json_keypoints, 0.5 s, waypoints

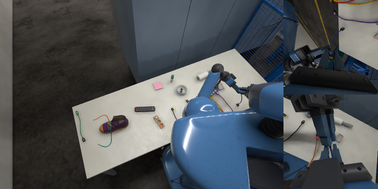R 484 -150 238, 47 49 -73, 87 -39 30, 16. L 492 -120 253, -14 -78 -61, 86 21 -46, 18. Base. Camera -217 385 1250, 47 13 -87, 20 -98 -4
{"right": {"points": [427.5, -208.8, 326.0, 468.7, -143.5, 232.4, 500.1, -157.5, 243.3]}, "left": {"points": [509.3, -26.3, 326.1, 509.0, -116.0, 244.1, 475.8, -123.9, 261.8]}, "base": [0.0, 0.0, 0.000]}

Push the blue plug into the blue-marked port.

{"right": {"points": [428.1, -205.3, 327.0, 469.4, -140.0, 233.5, 500.7, -154.0, 244.5]}, "left": {"points": [510.2, -26.4, 325.3, 501.9, -123.7, 254.9, 484.0, -116.4, 249.7]}}
